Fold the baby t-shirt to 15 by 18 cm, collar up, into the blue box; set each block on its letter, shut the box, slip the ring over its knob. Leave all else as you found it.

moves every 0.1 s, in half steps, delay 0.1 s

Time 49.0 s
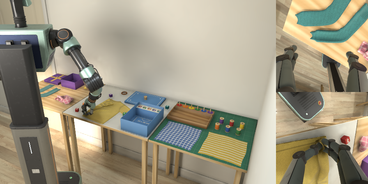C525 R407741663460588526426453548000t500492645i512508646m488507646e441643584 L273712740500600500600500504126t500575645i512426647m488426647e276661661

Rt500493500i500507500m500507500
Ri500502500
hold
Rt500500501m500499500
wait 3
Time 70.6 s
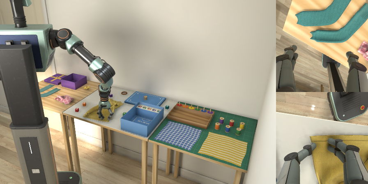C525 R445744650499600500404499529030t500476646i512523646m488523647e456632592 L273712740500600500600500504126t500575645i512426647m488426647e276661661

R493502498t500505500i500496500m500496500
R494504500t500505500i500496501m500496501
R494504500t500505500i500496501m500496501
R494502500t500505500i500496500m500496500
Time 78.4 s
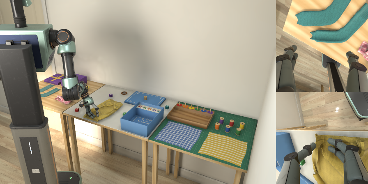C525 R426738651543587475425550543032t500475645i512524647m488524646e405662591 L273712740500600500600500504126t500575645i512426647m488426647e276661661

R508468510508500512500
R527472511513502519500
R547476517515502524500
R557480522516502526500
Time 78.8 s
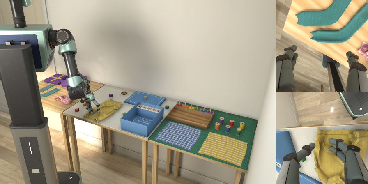C525 R428732654534592481421539547034t500474645i512525647m488525646e415660589 L273712740500600500600500504126t500575645i512426647m488426647e276661661

R561484527516504526500
R559488528516504526500
R552492528512502521500
R548494528510500518500
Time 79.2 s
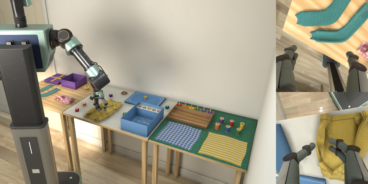C525 R440730660517598491416519551034t500474645i512525647m488525646e448644594 L273712740500600500600500504126t500575645i512426647m488426647e276661661

R544498529509500514500
R544500529507500513500
R544502529507500513500
R542504530508500512500
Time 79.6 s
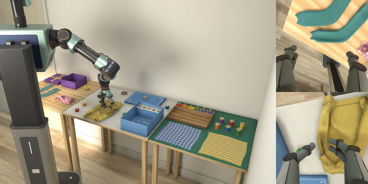C525 R449730667507600496415508552034t500474645i512525647m488525646e463630604 L273712740500600500600500504126t500575645i512426647m488426647e276661661

R534504524506500511500
R524504519505500507500
R512502511
hold
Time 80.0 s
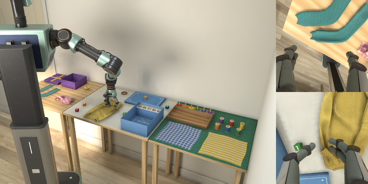C525 R456731672500600499415501553034t500474645i512525647m488525646e467626609 L273712740500600500600500504126t500575645i512426647m488426647e276661661

hold
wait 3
R497496497
hold
hold
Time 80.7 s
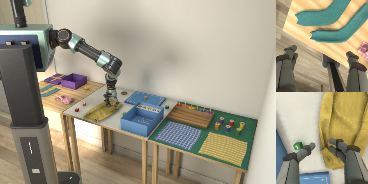C525 R456731672500600500415501553034t500474645i512525647m488525646e466626609 L273712740500600500600500504126t500575645i512426647m488426647e276661661

hold
R500502500t500505500i500495500m500495500
R500506500500498500500
R501512502500496500500t500505500i500495500m500495500
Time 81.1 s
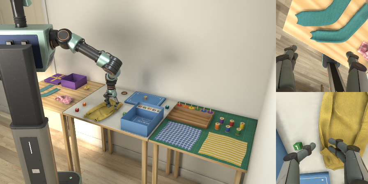C525 R456732672500600500415501552030t500476645i512523647m488523647e466626609 L273712740500600500600500504126t500575645i512426647m488426647e276661661

R503514501500494500500t500503499
R503516503t500510497i500493498m500493498
R501518502500494500500t500503499i500498499m500498499
R499518503502494499500t500507498i500494498m500494498
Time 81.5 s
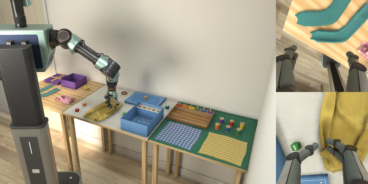C525 R457735673500600499413501550016t500483644i512517646m488517646e463631608 L273712740500600500600500504126t500575645i512426647m488426647e276661661

R500516500502494499500t500495502i500502501m500503501
R499516498t500495502
R499518498
R497518499i500502501
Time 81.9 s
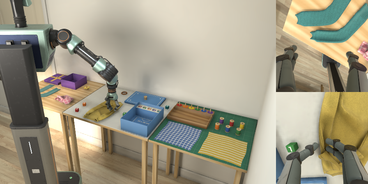C525 R457739673500600500412500547020t500481645i512518646m488518646e460636607 L273712740500600500600500504126t500575645i512426647m488426647e276661661

R497516499500500500500
R499514496
R497510497
hold
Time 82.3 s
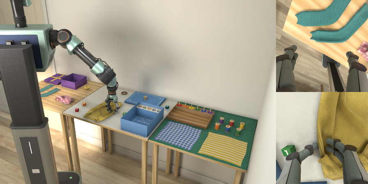C525 R457743673500600500412500547022t500480646i512519647m488519646e456641606 L273712740500600500600500504126t500575645i512426647m488426647e276661661

hold
R499498498
hold
Rt500504500i500495500m500497500
R496498499t500505500m500496500
R494498502t500505500i500494500m500496500
